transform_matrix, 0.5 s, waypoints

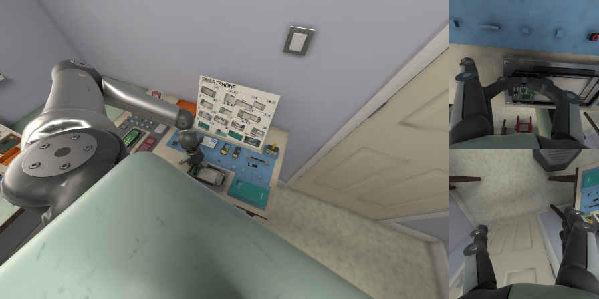R 396 -398 1214, 0 0 -100, 0 100 0, 126, tips 0 -75 145, 23 74 147, 0 74 147, -23 74 147. L 320 341 800, 0 -1 -100, 18 -98 1, 6, tips 0 13 129, 23 -87 142, 0 -10 131, -23 -90 139. Base. Head 33 58. Camera 111 38 1503, 44 29 -85, 55 -84 0
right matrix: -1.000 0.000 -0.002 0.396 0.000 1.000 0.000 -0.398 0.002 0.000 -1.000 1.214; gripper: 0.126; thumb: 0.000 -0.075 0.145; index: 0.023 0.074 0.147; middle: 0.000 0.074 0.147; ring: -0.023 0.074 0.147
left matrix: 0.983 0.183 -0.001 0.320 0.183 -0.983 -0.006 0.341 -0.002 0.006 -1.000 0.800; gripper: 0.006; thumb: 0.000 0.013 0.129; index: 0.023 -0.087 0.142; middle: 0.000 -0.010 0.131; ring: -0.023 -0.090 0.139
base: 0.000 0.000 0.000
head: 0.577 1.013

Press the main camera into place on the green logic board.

left gripper: 0.012; thumb: 0.000 0.016 0.129; index: 0.023 -0.094 0.137; middle: 0.000 -0.014 0.131; ring: -0.023 -0.095 0.136
head: 0.572 1.012
